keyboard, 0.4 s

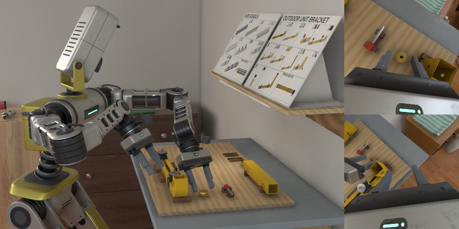R -56 485 1472, 55 80 -24, -41 0 -91, 56. L 98 585 1571, 29 81 -51, -87 0 -49, 54. Base. Camera 1431, 0 21 98, 100 1 0

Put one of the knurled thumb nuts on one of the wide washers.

L> d1 f10 s2
